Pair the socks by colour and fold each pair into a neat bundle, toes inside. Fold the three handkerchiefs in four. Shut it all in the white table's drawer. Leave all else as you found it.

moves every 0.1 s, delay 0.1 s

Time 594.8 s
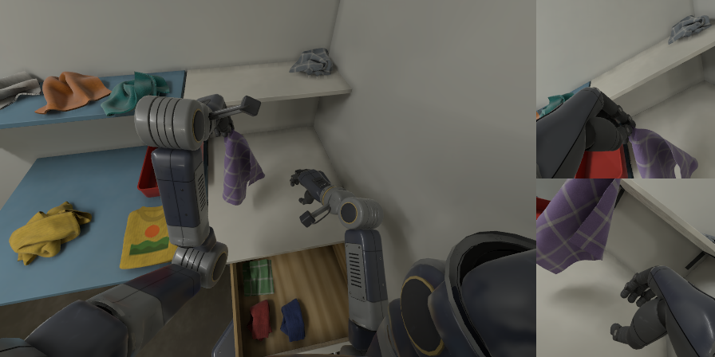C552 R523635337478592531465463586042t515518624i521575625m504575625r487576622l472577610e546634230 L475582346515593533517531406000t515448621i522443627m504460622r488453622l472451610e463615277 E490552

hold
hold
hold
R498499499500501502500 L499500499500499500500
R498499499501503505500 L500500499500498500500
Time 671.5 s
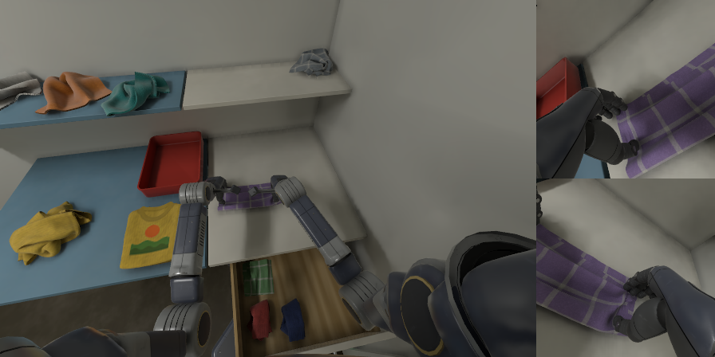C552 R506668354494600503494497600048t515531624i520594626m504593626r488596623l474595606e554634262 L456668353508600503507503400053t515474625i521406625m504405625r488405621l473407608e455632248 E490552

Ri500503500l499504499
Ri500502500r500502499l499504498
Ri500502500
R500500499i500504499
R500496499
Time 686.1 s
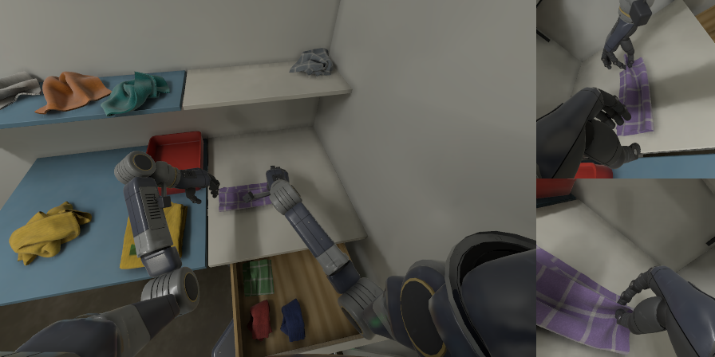C552 R502660358497597524488476596029t516541624i521555624m504615624r487614619l471608600e553635258 L447645338503600502414503450037t515479624i521427625m504427625r488426621l473425609e447627263 E490552

R500511497499500500500
R500511496498500500500
R501510496498500500500
R501507497498500500500
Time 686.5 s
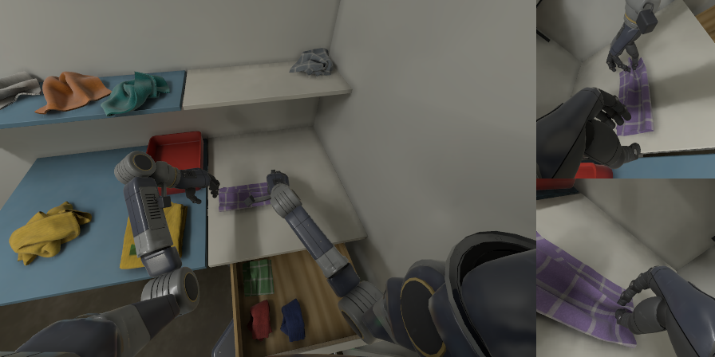C552 R503666357497597522488478597029t516541624i521555624m504615624r487614619l471608600e553635256 L447645338503600502414503450037t515479624i521427625m504427625r488426621l473425609e447627263 E490552

R500503498
hold
R499500499
hold
Rt499491501i500502501m500490501r500492502l501496503
Rt498481501m500482503r500485504l500492505
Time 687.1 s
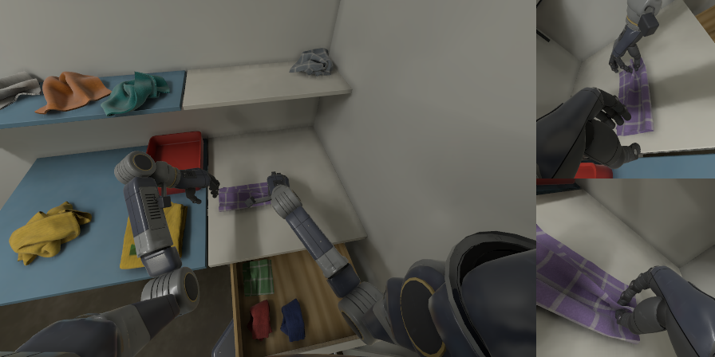C552 R503667356497598521488479597029t516541624i521555624m504615624r487614619l471608600e553635256 L447645338503600502414503450037t515479624i521427625m504427625r488426621l473425609e447627263 E490552

Rt497471502m500482503r499482504l497485507
Rt494461500m499483501r497482503l496485507
Rt495469500m499484500r498482501l498485506
Rt496474498m500485500r500482500l502485504
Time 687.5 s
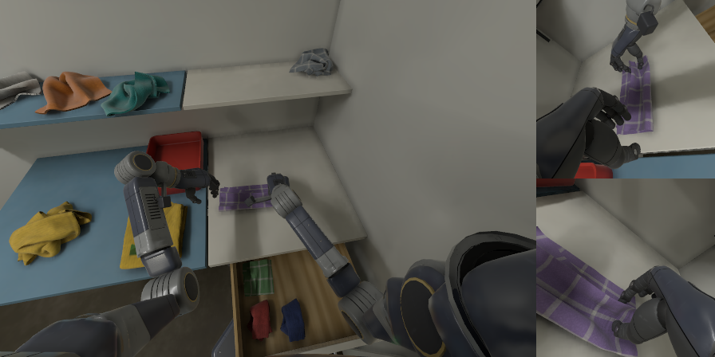C552 R503667357497598521488479597038t514524625i521556625m504597627r487597623l469596606e553635256 L447645338503600502414503450037t515479624i521427625m504427625r488426621l473425609e447627263 E490552

Rt498483498m500488501r501483499l502491502
Rm500488500r502485499l501498500
Rm500488500r501486499l501498500
Rm501487499r501487498l501497500
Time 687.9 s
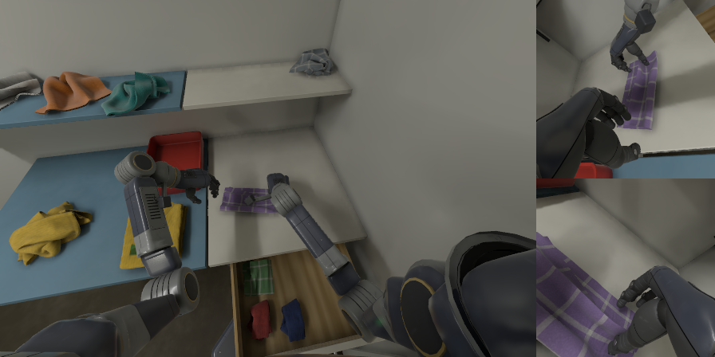C552 R503666357497598521488479597055t509497625i521556625m503577628r486573623l469581611e553635257 L447645338503600502414503450037t515479624i521427625m504427625r488426621l473425609e447627263 E490552

Rt501496499m501487498l501496500
Rm501490498r501496499l501497500
Rl501497499
Rl501496499
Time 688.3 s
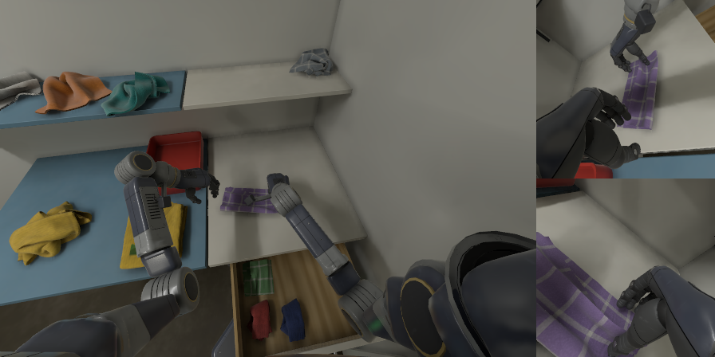C552 R503666357497598520488479597048t508496624i521556625m504562626r487560621l471578611e553635257 L447645338503600502414503450037t515479624i521427625m504427625r488426621l473425609e447627263 E490552

Rl501496499
R500505498497500500500l501495499
R500504498493500500500
R500502499491500500500
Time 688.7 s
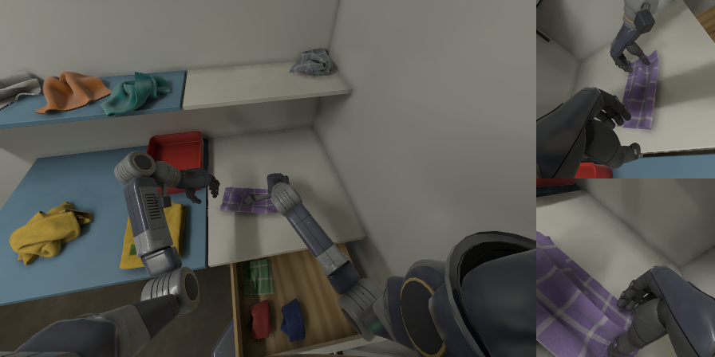C552 R503666357497598519488480597047t508496624i521556625m504559625r488560622l472573610e553635258 L447645338503600502414503450037t515479624i521427625m504427625r488426621l473425609e447627263 E490552

R500499500488500500500
R499497501487500500500
R499496501487500500500
R500496501487500500500
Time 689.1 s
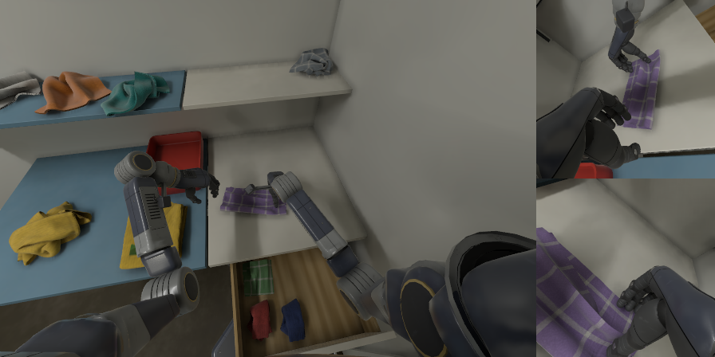C552 R503666357497600501488499599051t509493624i521556625m504559625r488560622l472570609e553632267 L447645338503600502414503450037t515479624i521427625m504427625r488426621l473425609e447627263 E490552

R500496501487500500500e502488530
R499497500489500499500
R499498500492500500500
R499499499495500500500
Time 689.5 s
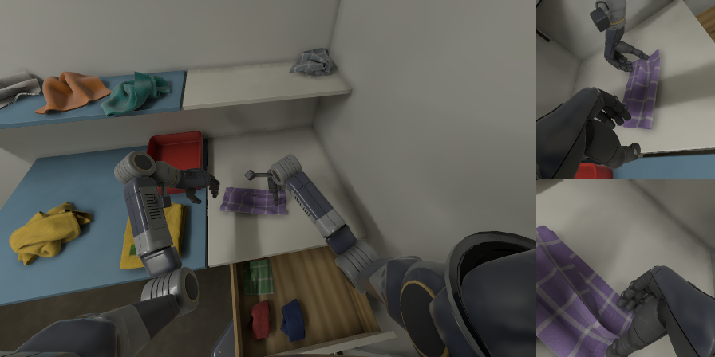C552 R504665357498598481488518598051t509493624i521556625m504559625r488560622l472570609e554628278 L447645338503600502414503450037t515479624i521427625m504427625r488426621l473425609e447627263 E490552

hold
hold
Rt499494498i500502500m500499500l500509500
Rt498484494l501511500
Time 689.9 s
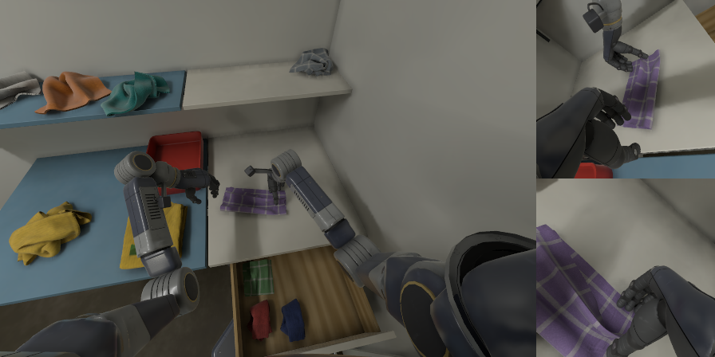C552 R504665356498597477488523597051t509492624i521556625m504559625r488560622l472570609e553627281 L447645338503600502414503450037t515479624i521427625m504427625r488426621l473425609e447627263 E490552

Rt498482492l501510500
Rl500506500
hold
Rt500498499
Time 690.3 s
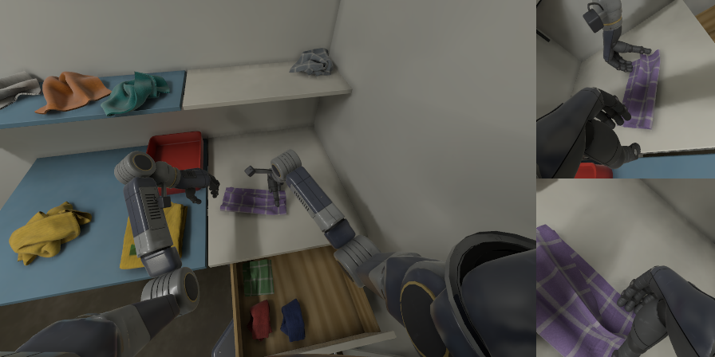C552 R504665356498597477488523597069t507474616i521558625m504558625r488560622l473582609e553627281 L447645338503600502414503450037t515479624i521427625m504427625r488426621l473425609e447627263 E490552

hold
hold
hold
R500502497
R500504496
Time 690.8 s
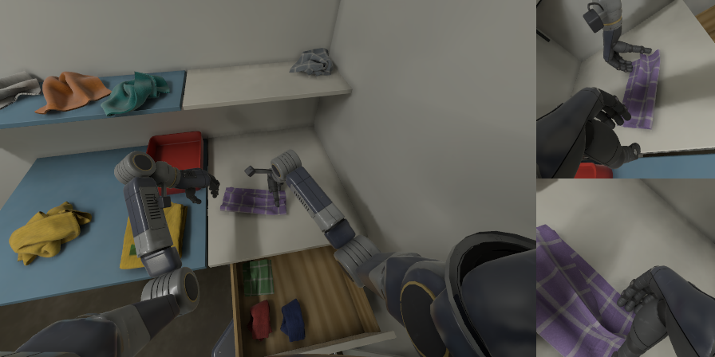C552 R504665356498597477488523597070t507473616i521558625m504558625r488560622l472583609e553627281 L447645338503600502414503450037t515479624i521427625m504427625r488426621l473425609e447627263 E490552

R500505494
R501504492
R501502491
R501501491
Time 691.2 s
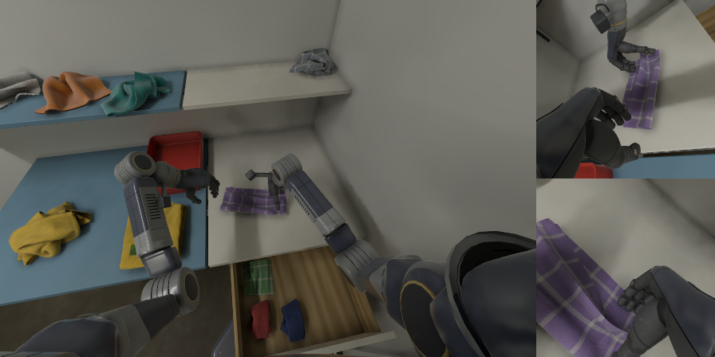C552 R504667354497597477488523597070t507473616i521558625m504558625r488560622l472583609e554628278 L447645338503600502414503450037t515479624i521427625m504427625r488426621l473425609e447627263 E490552

R501500491
R500500492
R500500495
hold
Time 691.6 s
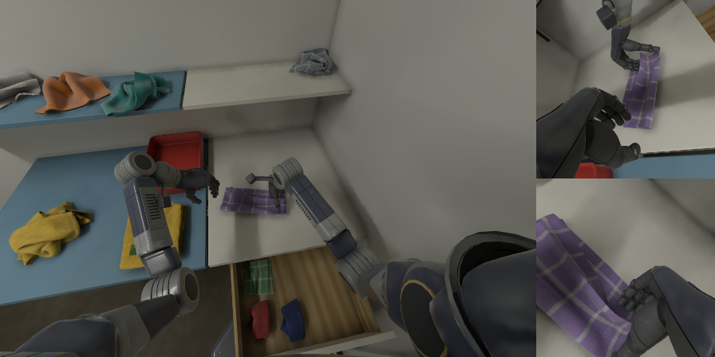C552 R504667351497597477488522597070t507473616i521558625m504558625r488560622l472583609e554630275 L447645338503600502414503450037t515479624i521427625m504427625r488426621l473425609e447627263 E490552

hold
hold
R500500497
R500500494
R500499493
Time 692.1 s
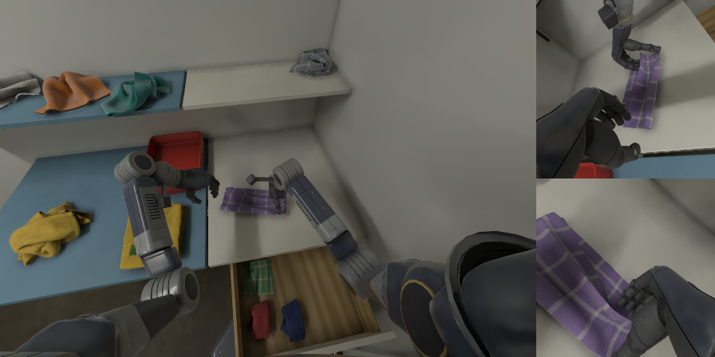C552 R505667350498597477488523597070t507473616i521558625m504558625r488560622l472583609e554630274 L447645338503600502414503450037t515479624i521427625m504427625r488426621l473425609e447627263 E490552

R500499493
R501499492
R501499492
R500496493
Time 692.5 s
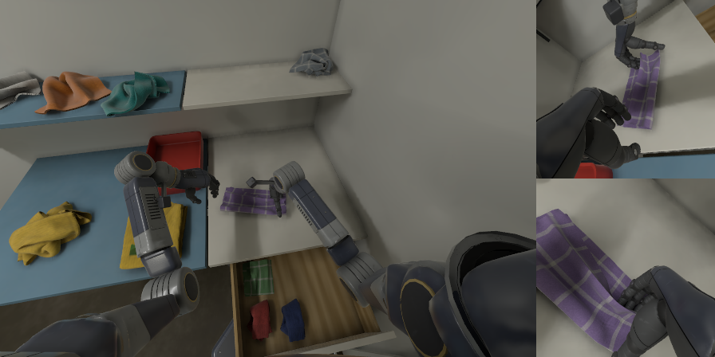C552 R505667347497597477489522597070t507473616i521558625m504558625r488560622l472583609e554631272 L447645338503600502414503450037t515479624i521427625m504427625r488426621l473425609e447627263 E490552

R500495493
R500494494
R500494496
R500494497
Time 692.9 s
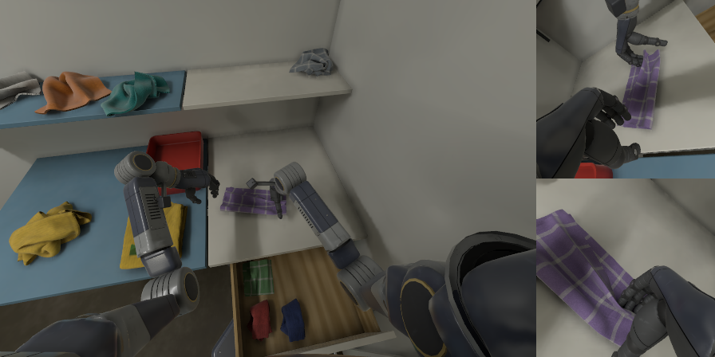C552 R506665345497597477488522597070t507473616i521558625m504558625r488560622l472583609e554632270 L447645338503600502414503450037t515479624i521427625m504427625r488426621l473425609e447627263 E490552

R500495497
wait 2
R499500499
hold
L500500499t500505500i500496500m500496500r499496500l500496500
L506501501500501500500t500513500i500488500m500488500r499488500l500487500
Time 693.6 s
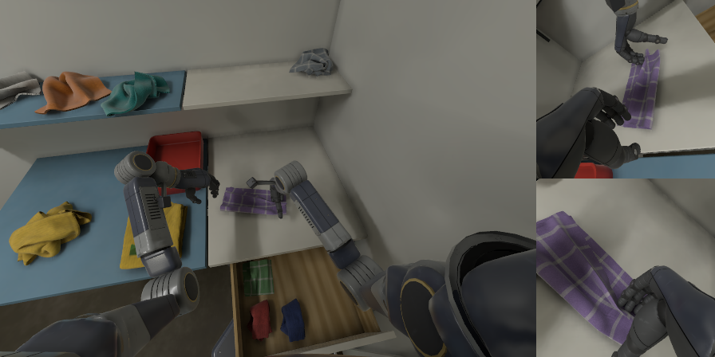C552 R506663345498597477488523597070t507473616i521558625m504558625r488560622l472583609e554632270 L447645338503600502414503450037t515479624i521427625m504427625r488426621l473425609e447627263 E490552

L512502504500503500500l500488500
L517504506500504500500r500492500
L520506507500505500500
L522508508500506500500e508495508
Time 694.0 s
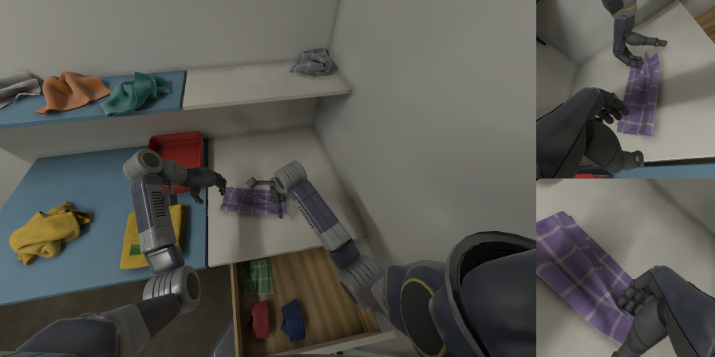C552 R506663345498597477488523597070t507473616i521558625m504558625r488560622l472583609e554632270 L452646340503600501412503453060t515491624i521415625m504415625r487415621l472412609e448627264 E490552

L522509508500506500500e509495509
L521511507500506500500
L519513507501506500500
L518514506501506500500
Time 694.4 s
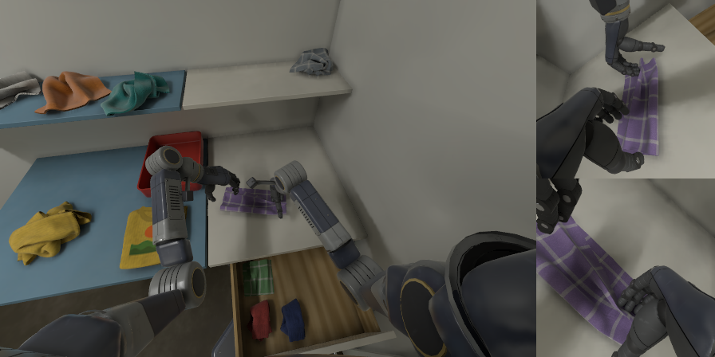C552 R506663345498597477488523597070t507473616i521558625m504558625r488560622l472583609e554632270 L461650343502600500408502460062t515492624i521415625m504415625r487414621l472412609e451625266 E490552

L516516504500506500500
L514516504500506500500
L513516504500506500500
L511517502501504500500
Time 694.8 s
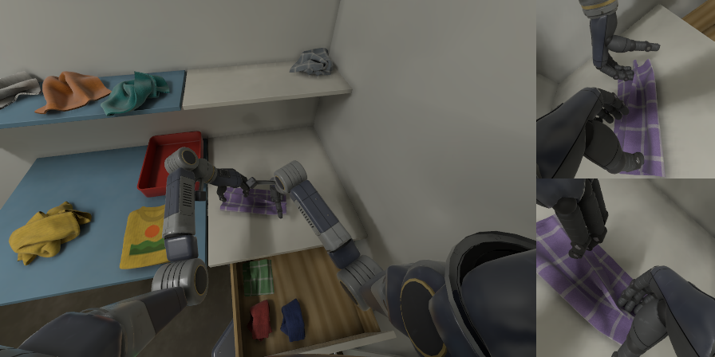C552 R506663345498597477488522597070t507473616i521558625m504558625r488560622l472583609e554632270 L470657347502600500405502470062t515492624i521415625m504415625r487414621l472412609e452624268 E490552

L508517501
L505515500500500500500
L503512499
L501507499
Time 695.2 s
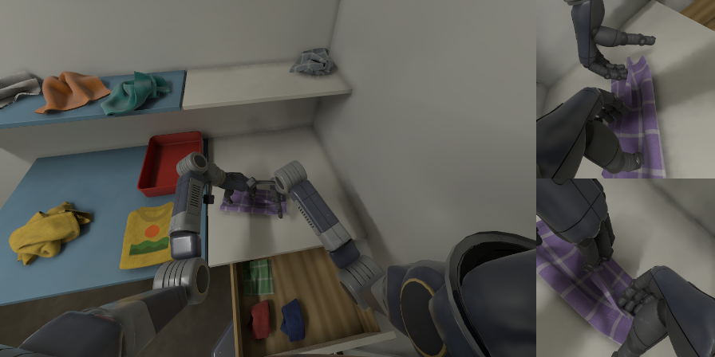C552 R506663344498597477488522597070t507473616i521558625m504558625r488560622l472583609e554632270 L474665348502600500404502474062t515492624i521415625m504415625r487414621l472412609e452624268 E490552

hold
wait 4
L499499499
hold
hold
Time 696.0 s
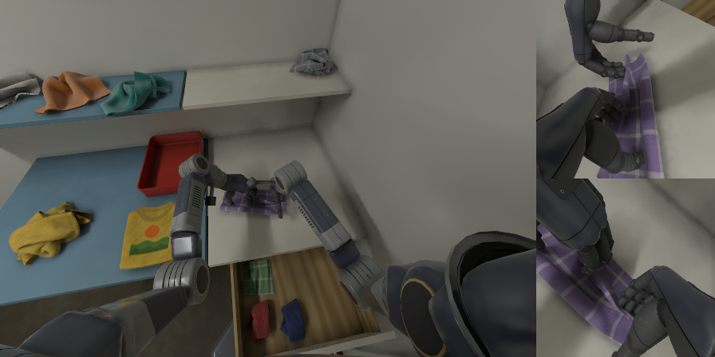C552 R506663345498597477488523597070t507473616i521558625m504558625r488560622l472583609e554632270 L474667348502600500404502473062t515492624i521415625m504415625r487414621l472412609e452624268 E490552

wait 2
L500501499
L500502499
hold
L499501498
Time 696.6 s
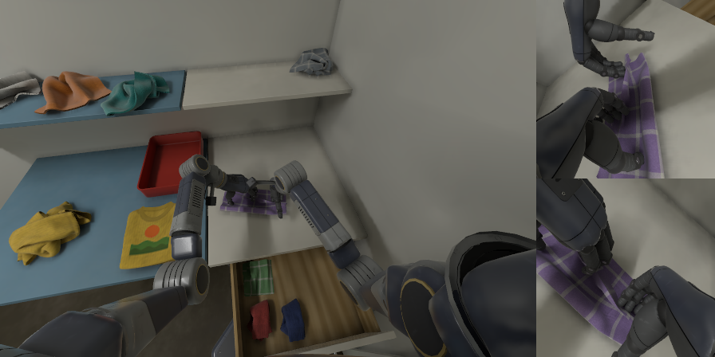C552 R506663345498597477488523597070t507473616i521558625m504558625r488560622l472583609e554632270 L474667348502600500404502473062t515492624i521415625m504415625r487414621l472412609e452624268 E490552

L499502498
L499502498
L499502499
hold
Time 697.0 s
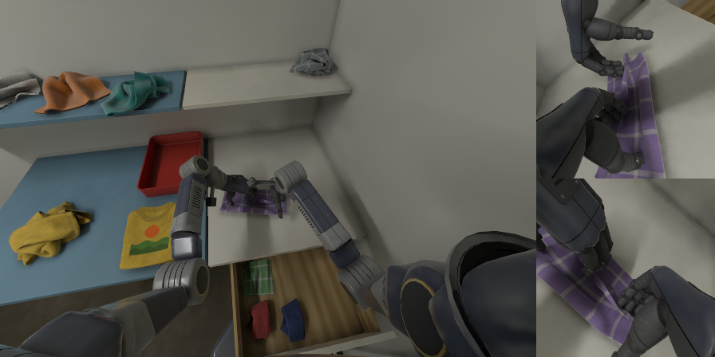C552 R506663345498597477488523597070t507473616i521558625m504558625r488560622l472583609e554632270 L474668348502600500404502473062t515492624i521415625m504415625r487414621l472412609e452624268 E490552

L499502499
Lt499500500
L499502498
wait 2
R500498497
R500497495 L499503498t498500500
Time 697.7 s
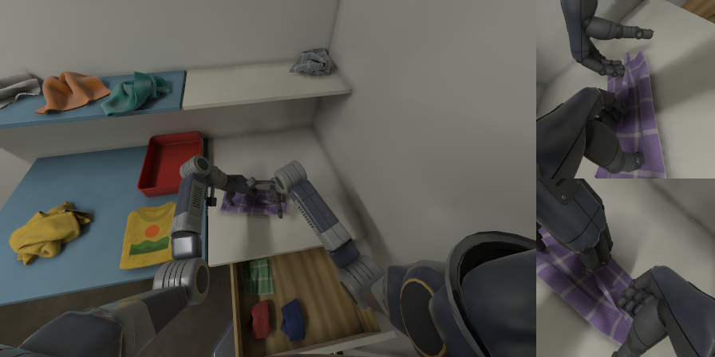C552 R506663345498597477488523597070t507473616i521558625m504558625r488560622l472583609e554632270 L474668348501600500404501473062t516492624i521415625m504415625r487414621l472412609e452624268 E490552

R500497493
R500497492
R501499492
R501500492 L499503499
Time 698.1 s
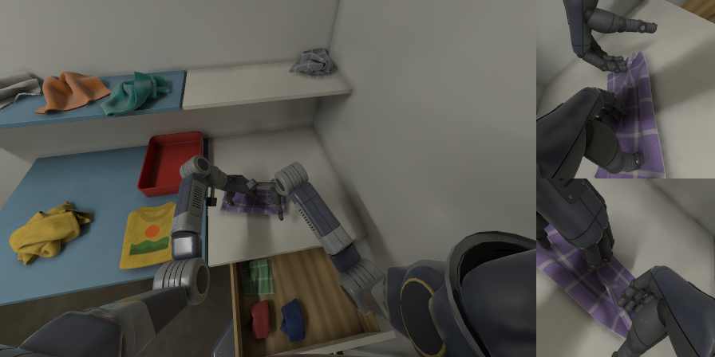C552 R506662342498597477488522597070t507473616i521558625m504558625r488560622l472583609e554632268 L474668348501600500404501473062t515492624i521415625m504415625r487414621l472412609e452624268 E490552

R500501492
R500501493
hold
hold
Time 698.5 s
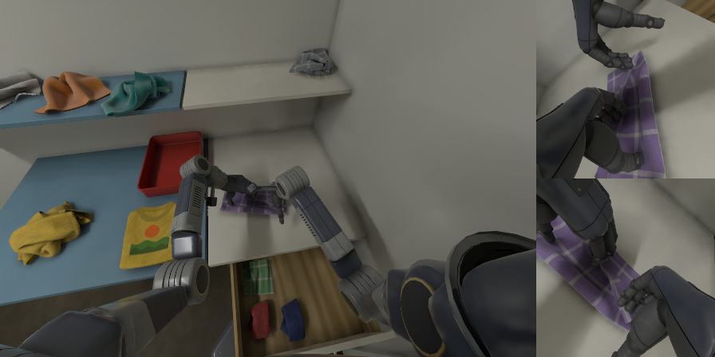C552 R506662339497597477488522597070t507473616i521558625m504558625r488560622l472583609e554633265 L474668348501600500404501473062t515492624i521415625m504415625r487414621l472412609e452624269 E490552

Lm499499500
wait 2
Rt501510505
Rt503520508
Rt504523508
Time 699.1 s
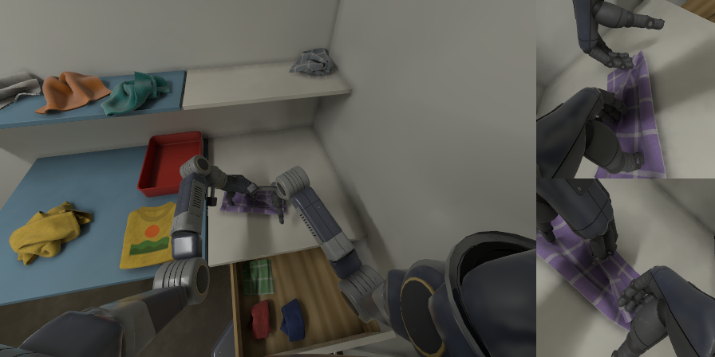C552 R506662339498597477488522597066t508478618i521558625m504558625r488560622l472583609e554633265 L474668348501600500404501473062t515492624i521415625m503414625r487414621l472412609e452624269 E490552

Rt505533506 Lm501500501
Rt505533503
Rt504529500 Lt498499500
Rt503518498
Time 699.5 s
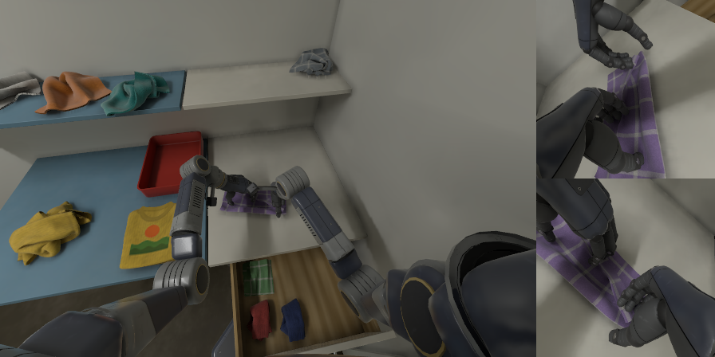C552 R506662339498597477488522597028t514516626i521558625m504558625r488560622l472583609e554633265 L474668348501600500404501473062t515492624i521415625m504415626r487414621l472412609e452624269 E490552

Lm500499500
hold
Rt500501500
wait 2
R499501499502502500500t499503500i500504500m500504500r500502500l500484500
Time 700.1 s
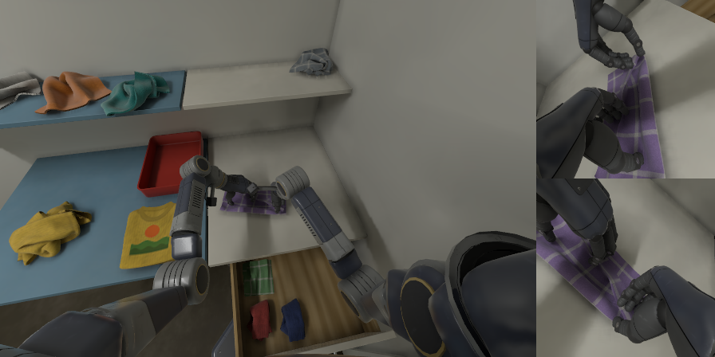C552 R507662339498597477488522597015t516529624i521558625m504558625r488560622l472583609e554633265 L474668348501600500404501473062t515492624i521415625m504414625r487414621l472412609e452624269 E490552

R498501500504504499500
R498501500505505499500l500485499
R498502500506506499500t500501500
R498503500507507498500
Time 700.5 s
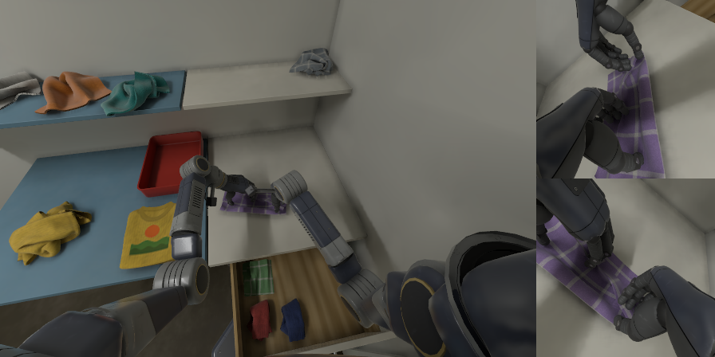C552 R506663340497598482494518598016t515531624i521562625m504562625r488562622l472567609e553634263 L474668348501600500404501473062t515492624i521415625m504414625r487414621l472412609e452624269 E490552

R498504500507508498500
R498504500507508498500
R498505499507508498500
R499506498507507498500
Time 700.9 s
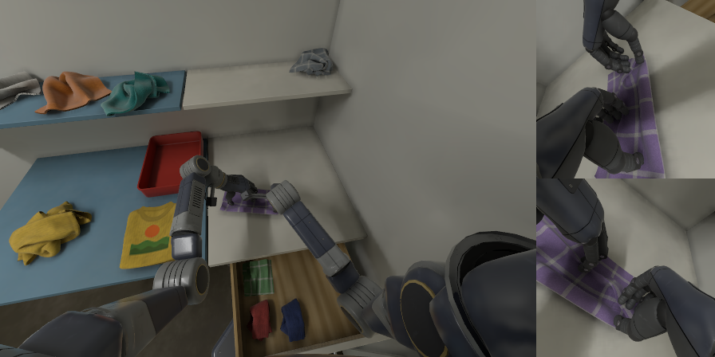C552 R506664341499600494507506600016t515531624i521562625m504562625r488562622l472565609e552634259 L474668348501600500404501473062t515492624i521415625m504414625r487414621l472412609e452624269 E490552

R499505498506507499500
R499505498505505499500 Lm499500500
R499504499504504499500
hold
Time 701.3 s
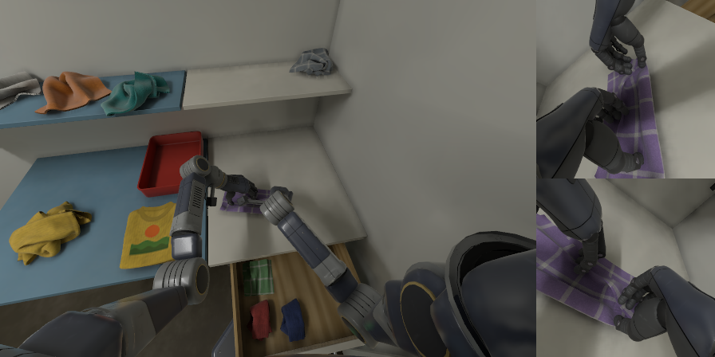C552 R506667341500600502515498599016t515531624i521562625m504562625r488562622l472565609e552635255 L474668348501600500404501473062t515492624i521415625m504414625r487414621l472412609e452624269 E490552

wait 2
Lt500499501
Lm501499500
R499501499
Lm501500500
R499502499 Lt500498500i500502500m500502500r500506500l500506500
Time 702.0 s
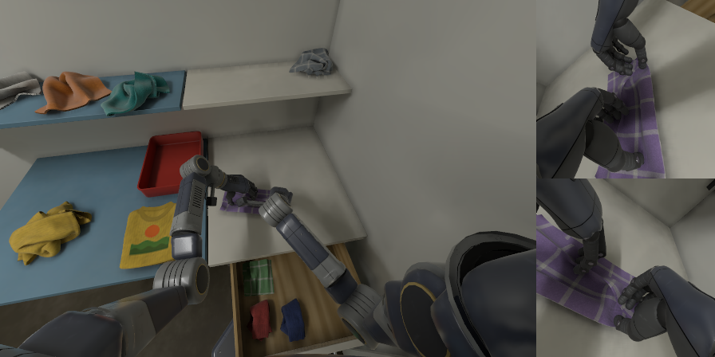C552 R506667341500600504517496598016t515531624i521562625m504562625r488562622l472565609e552635255 L474668349501600500404501473062t515492625i521415625m504414625r487414621l472412609e452624269 E490552

Lt500490499i500506500m500504500
Lt501481498i500510499m500506499
R500501499 Lt501481498i500510499m500506499r500503500l500502500
R500502499 L500503498t501487498i500508499m500507499r500506500l500506500
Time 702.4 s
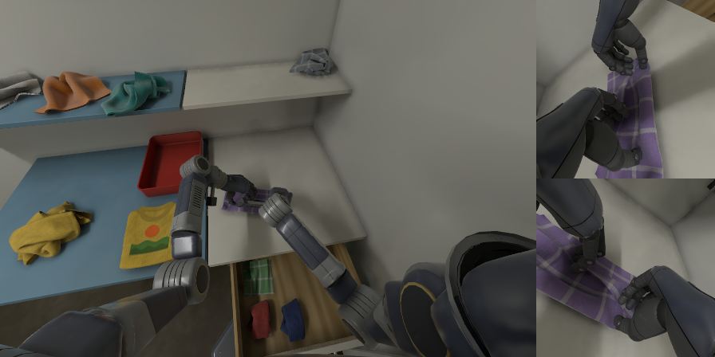C552 R506668341500600504517496598016t515531624i521562625m504562625r488562622l472565609e552635254 L474668349501600500404501473052t515486625i521421625m504417625r487419621l472418609e452624269 E490552

R500502499 Lt500496499i500505500m500507500r500509500l500509500
Lr500509500l500509500
Lt500503501m500504501r500507500l500506500
Lt500503501l500504500
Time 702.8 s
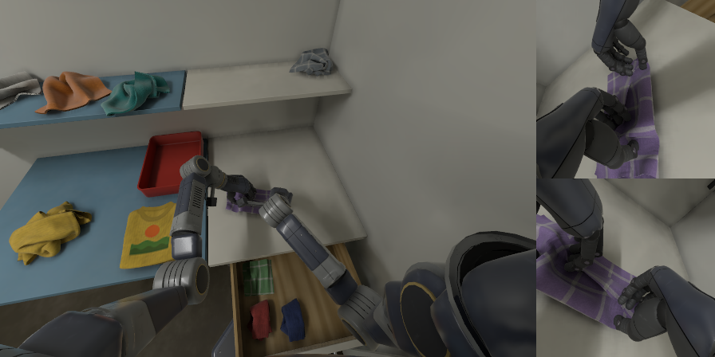C552 R506668341500600504517496598016t515532624i521562625m504562625r488562622l472565609e552635254 L474668348502600500404502474033t515475623i521429625m504425625r487429621l472427609e452624269 E490552

Rm499500500 L499503498t500503501r500503500
Lm500503500r500502500l500502500
Lr500502500l500502500
hold
R500502500t500495500i500505500m500505500r500505500l501504500 Lt500503501
R500502501t500485500i500515500m500515500r500513500l500513500 Li500500501
R500502502t500480499i500520499m501520500r500514500l500513500
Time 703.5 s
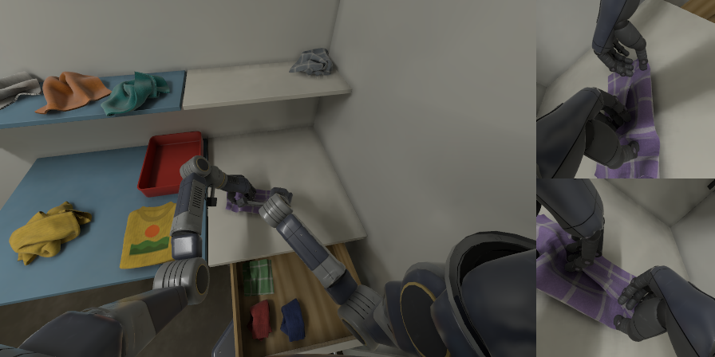C552 R506668341500600504517496598017t515531624i521563625m503563625r488563622l472566609e552635254 L475668349502600501404502474033t515476623i521429625m504427625r487434621l472432609e452624269 E490552

R500502502t500479499i499519499m501518500r500511500l500510500 Lr500501500l500501500
R500502501t500483499i500508500m501511500l500505500 Lt500502501i500501500m500502500r500502500l500502500
R500502501i500498501m500499500
R500502501t500510500i500494501m500497500r500499500l500499500 L498503498i500502500
